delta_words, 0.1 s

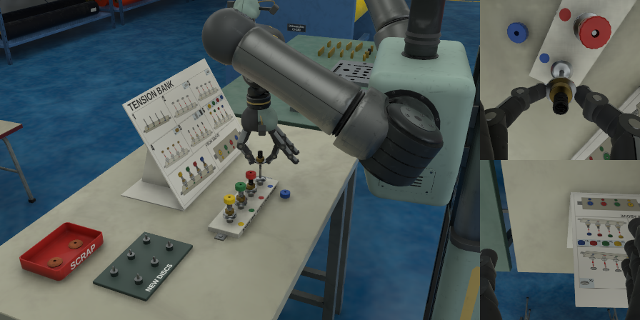R 17 398 1494, 0 100 0, -30 0 -95, 126, tips 0 -75 145, 23 74 147, 0 74 147, -23 74 147. L 48 608 1183, 4 100 0, -100 4 3, 25, tips 0 23 145, 23 -90 139, 0 -20 147, -23 -94 136. Base. Camera 701, 0 46 89, 100 1 0

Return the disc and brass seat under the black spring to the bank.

R right 0 tipaway 0 L right 1 away 1 close 15t500495499i500496497m500507498r500500500 B500500500
